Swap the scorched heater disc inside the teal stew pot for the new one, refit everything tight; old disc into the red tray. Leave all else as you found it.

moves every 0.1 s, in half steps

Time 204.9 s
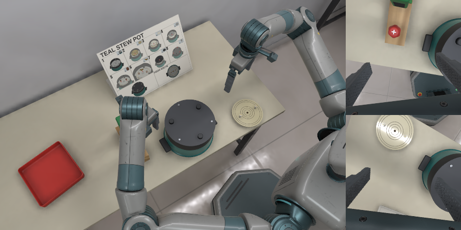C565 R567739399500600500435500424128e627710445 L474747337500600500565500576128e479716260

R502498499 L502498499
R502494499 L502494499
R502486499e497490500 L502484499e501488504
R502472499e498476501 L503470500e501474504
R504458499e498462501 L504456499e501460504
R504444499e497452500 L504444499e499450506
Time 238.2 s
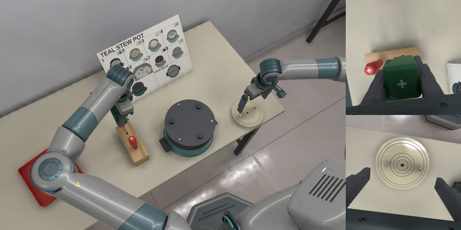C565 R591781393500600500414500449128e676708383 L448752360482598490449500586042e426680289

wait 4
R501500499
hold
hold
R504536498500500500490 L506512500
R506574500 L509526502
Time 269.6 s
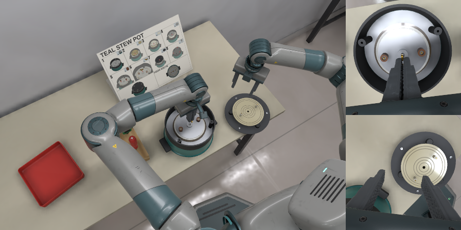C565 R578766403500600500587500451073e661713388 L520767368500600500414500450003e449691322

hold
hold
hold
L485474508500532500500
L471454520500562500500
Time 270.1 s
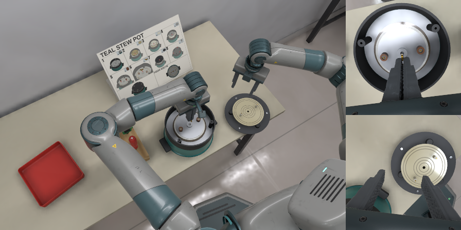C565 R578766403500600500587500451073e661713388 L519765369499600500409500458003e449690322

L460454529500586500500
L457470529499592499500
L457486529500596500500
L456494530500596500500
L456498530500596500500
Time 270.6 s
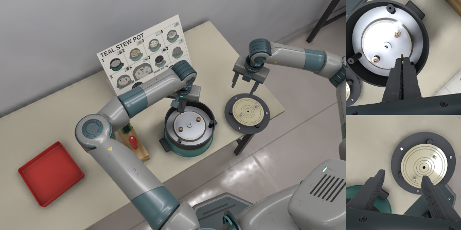C565 R578766403500600500587500451073e661713388 L510760375500600499402500519003e446688319

L455498529500596500500
L456498527500596500500e496504496
L457498529501596501500e497502497
L456498530501596501500e499502499
L456498530500596500500e500506500
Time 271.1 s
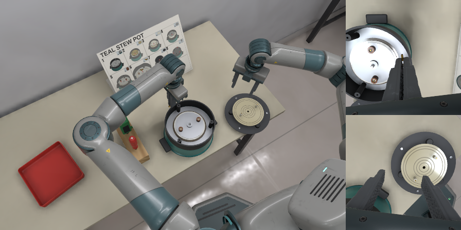C565 R578766403500600500587500451073e661712388 L500760382499600500444500583003e445689318

L456498530500596500500e500504500
L456500530500596500500e501502501
L456502530501596499500
L457510529500596500500
L457538529500596500500
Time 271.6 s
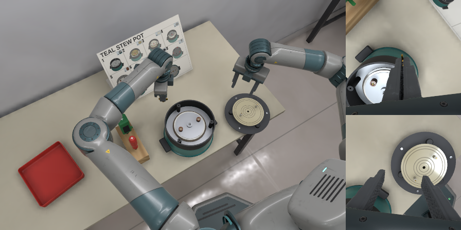C565 R578766403500600500587500451073e661713388 L490761389500600499512501599003e445690317

L457568529501596501500
L456592530501596501500
L456600530503596500500
L456602530501596501500
L457600529501596501500
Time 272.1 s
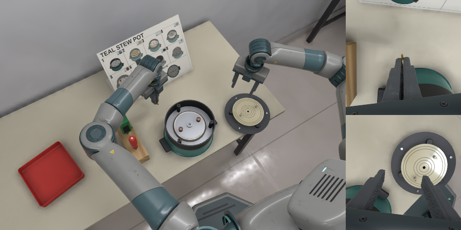C565 R578766403500600500587500451073e661713388 L481781396500600499574500568003e446700318

L459600527501594501500
L461598524501584501500
L474592517501558501500
L486582509
L496562502
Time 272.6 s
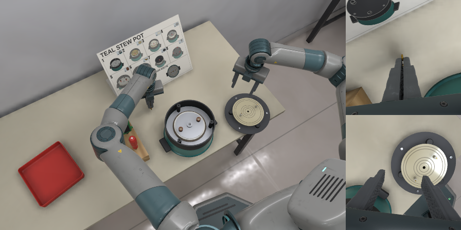C565 R578766403500600500587500451073e661713388 L475801400499600499596501528003e451711321

L499542499
L501522499
hold
L501500499500502500500
hold
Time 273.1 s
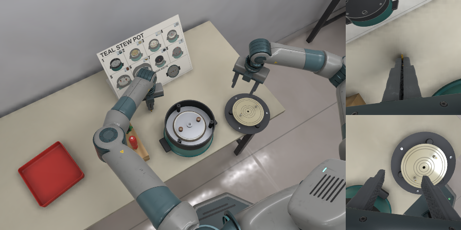C565 R578766403500600500587500451073e661713388 L475805400499600500596501527003e452714321

hold
L501500496
hold
hold
L500488497499500499528
L500474497
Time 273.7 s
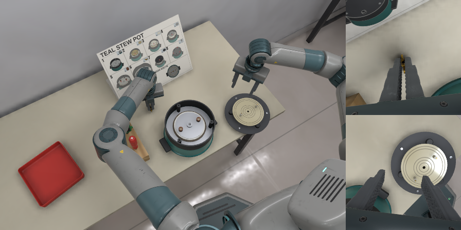C565 R578766403500600500587500451073e661713388 L475805400500600500596501526023e452714321

L500454500
L503438497500500500540
L511414485500506500540
L519392474500510500512
L524376465500514500500
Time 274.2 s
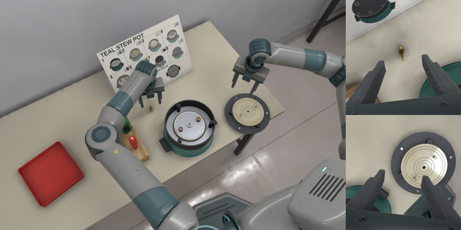C565 R578766403500600500587500451073e661713388 L477788398499600500597501523072e448707320

R494498495 L528372458500516500500
R463496485 L535378448499520499500e474430479
R427496471e429500516 L544390437499524499500
R398494461e403478523 L555414420499534499500
R386494455e393472522 L567442404499544499500
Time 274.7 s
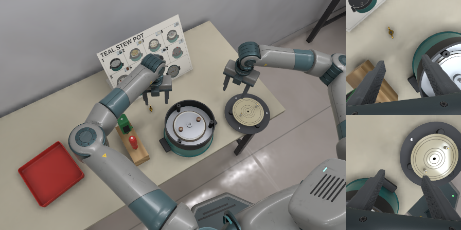C565 R566766398500600500587500451073e652712390 L486765386499600501600501505072e441692314

R383494456 L575468392499550499500
R385494454 L579484388497552500500
R386496455 L583494386497552500500
R389498455 L583500386497552500500
R388502457 L580512389499550499500
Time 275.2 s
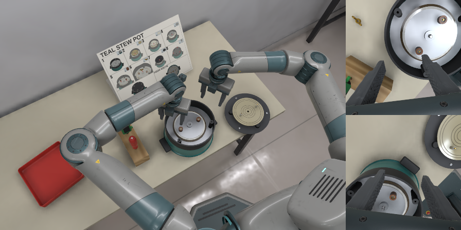C565 R541765389500600500587500451073e627709392 L502763363499600501594501467072e437690309

R393504459 L573524396497546497500
R425502469 L552524428497532497500
R461500483 L528514461
hold
L507500495
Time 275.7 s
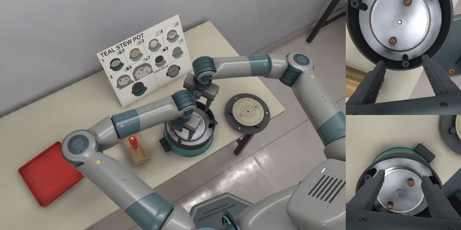C565 R529766384500600500587500451073e613710390 L510766351500600500587500451072e437693309

hold
hold
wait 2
R504498498 L504498498
hold
hold
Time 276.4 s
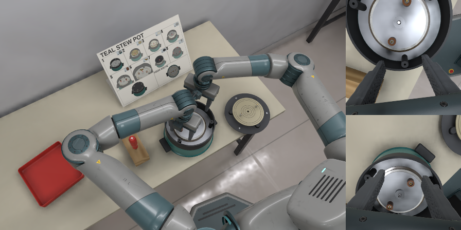C565 R529766384500600500587500451073e613710390 L511766351500600500587500451072e438693309

hold
hold
R503518500 L503518500
R504538501 L503538500e506520505
R504556501 L503554500
R504562501 L504560501501502501500
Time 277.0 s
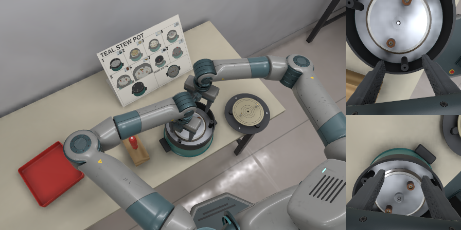C565 R529771384500600500587500451073e614713389 L511771352500600500587500451072e438695310

R501564499 L503562500
R501562499 L501562499
R503554497 L501552499
R501540499 L503540497
R501524499 L503522497
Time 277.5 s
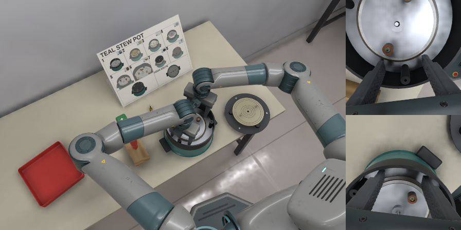C565 R529784384500600500587500451073e614720388 L511784352500600500587500450072e439703310

L501510499
R501504496 L504504501
R501502493 L504502504
R498502490 L507502507
R497500489 L507500510
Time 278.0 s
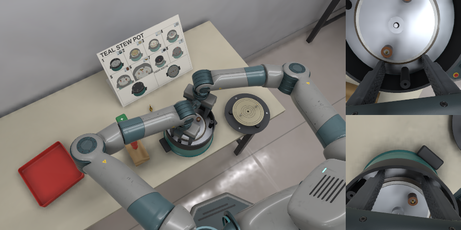C565 R529785384500600500587500451073e614721387 L511785352500600500587500450072e439704310

R497500492500502500500
hold
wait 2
R498498493 L504498504
R498494493 L504494504
R498486493 L504486504
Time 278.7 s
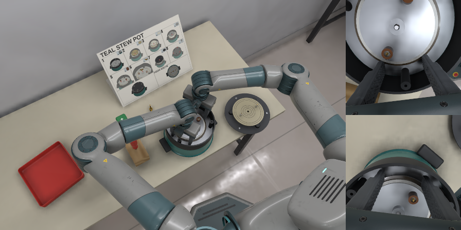C565 R529785383501600501587500451073e613721387 L512785353500600499587500450072e440704311

R498476493 L504476504
R498466493 L504466504
R498462493 L506462503
R498462493 L506460503
R498458493 L506458503
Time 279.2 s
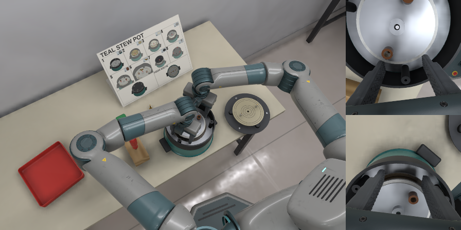C565 R529780383501600501587500450073e613718388 L512780353499600499587500450073e440701311

R497444494 L504444504
R504432496 L510434507e506460508
R533442506e500476506 L540442515e525464531
R570462515e567486513 L576462526e552478561
R600482527e598494514 L608480536
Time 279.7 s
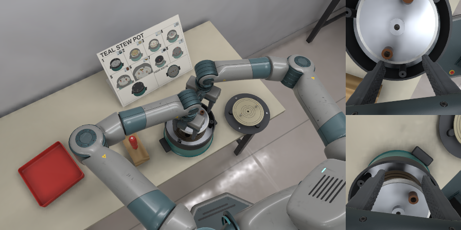C565 R533770385501600501587500450073e617712390 L516770354499600499587500450073e443694315

R616490533 L624490543
R623494534 L629492545
R622494533 L628494544
R622494533 L628494544
R622494533 L628494544
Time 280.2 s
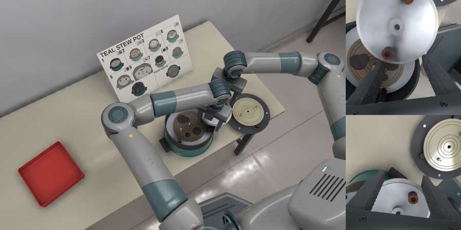C565 R559769394500600501587500450073e643712391 L542770363499600499587500450073e464695333

R622496533 L628494544
R622498533 L629496542
R620506532 L626506543
R615518529 L621518540
R603536527 L609538538
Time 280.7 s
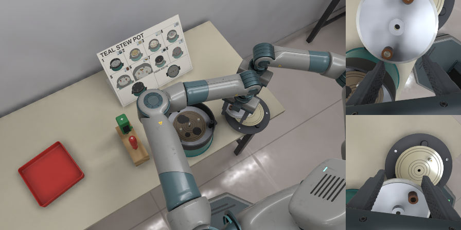C565 R585771403500600501587500450073e668711386 L568771372499600498587500450073e489697345

R590554523 L596554534
R572566517e557520471 L576564526
R551570509e541522476 L556568522504500498500
R530566503 L533566514
R511558497 L517558508
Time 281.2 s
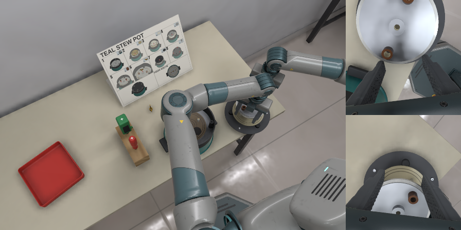C565 R600783408500600501587500450073e681715380 L583783377499600498587500450073e505706348

R501538493 L507538504
hold
hold
R495498493499500501500 L500496503
hold
